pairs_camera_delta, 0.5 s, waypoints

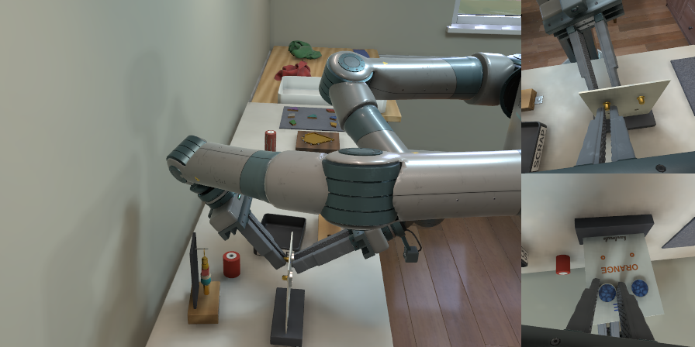R 77 171 963, -88 44 19, -10 22 -97, 28. L 34 166 968, 61 73 31, -11 46 -88, 8. Base. Camera 722, 1 -89 -46

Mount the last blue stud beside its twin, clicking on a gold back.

R: position x=-6 y=+0 z=+0 rotation rx=-0.4 ry=+0.0 rz=-0.1 grip=-28 | L: position x=+8 y=+0 z=+0 rotation rx=+0.1 ry=+0.0 rz=-0.1 grip=-8 | base forward=+0 left=+0 turn_left=+0.0
